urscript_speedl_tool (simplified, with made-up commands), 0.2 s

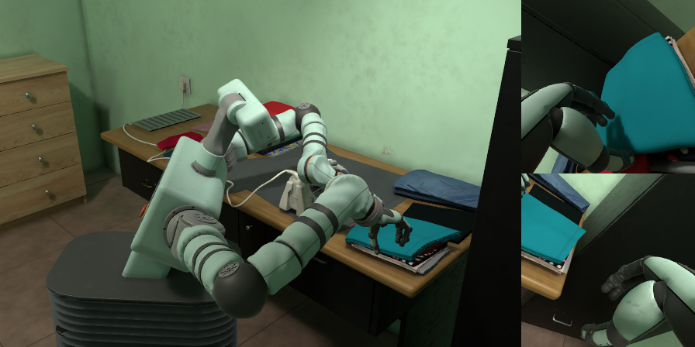R 272 623 961, 16 99 7, 90 -17 40, 44, tips 13 11 104, 18 68 105, 3 68 105. L 287 717 1248, 36 93 8, -91 33 25, 43, tips 13 -12 104, 18 -67 105, 3 -67 105. Camera 788, 0 42 91, 100 1 0

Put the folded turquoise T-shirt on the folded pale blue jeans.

right: speedl(in_tool([0.000, 0.000, 0.000, 0.00, 0.00, 0.00]), a=5)
right: rq_move(116)
right: set_thumb([0.000, 0.000, 0.000])
right: set_index([0.000, 0.000, 0.000])
right: set_middle([0.000, 0.000, 0.000])
left: speedl(in_tool([0.003, 0.018, 0.051, 0.00, 0.00, 0.00]), a=5)
left: rq_move(117)
left: set_thumb([0.000, 0.000, 0.000])
left: set_index([0.000, 0.000, 0.000])
left: set_middle([0.000, 0.000, 0.000])
